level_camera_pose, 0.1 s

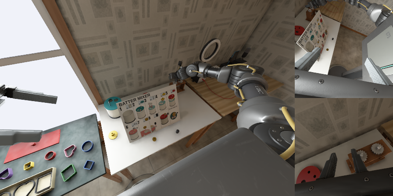R 210 540 734, -15 68 72, 98 -1 21, 36. L -223 190 127, 80 56 24, 41 -21 -89, 110. Base. Camera 740, 0 74 67, 100 0 0
R552635434485568572598499521036 L444548282580556524541479411110 B500500500

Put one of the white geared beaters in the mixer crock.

R563637432483567572597500523036
